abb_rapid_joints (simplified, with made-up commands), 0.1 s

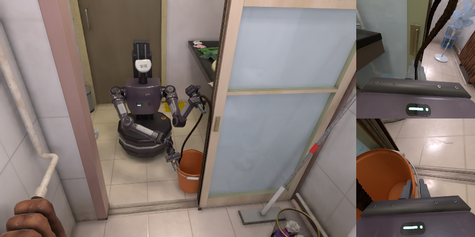R joints 64 -14 -92 50 -27 -42 -68, 600 235 242, 65 29 -70, 27 -95 -14, 20. L joints 63 8 23 105 -58 -91 -140, 620 385 775, 94 25 -24, 26 -97 0, 4. Torso joints 130. Camera 1818 22 1556, -82 13 -56, 13 99 4
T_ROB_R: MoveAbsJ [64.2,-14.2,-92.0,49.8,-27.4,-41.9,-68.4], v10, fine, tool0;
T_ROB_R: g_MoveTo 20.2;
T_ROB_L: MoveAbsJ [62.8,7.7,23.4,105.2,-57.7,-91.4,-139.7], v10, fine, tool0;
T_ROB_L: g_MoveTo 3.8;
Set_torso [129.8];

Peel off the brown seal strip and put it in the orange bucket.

T_ROB_R: MoveAbsJ [64.2,-14.4,-92.0,49.7,-27.3,-42.1,-68.3], v10, fine, tool0;
T_ROB_R: g_MoveTo 14.6;
T_ROB_L: MoveAbsJ [62.8,7.9,23.6,105.2,-57.8,-91.4,-139.8], v30, fine, tool0;
T_ROB_L: g_MoveTo 0.3;
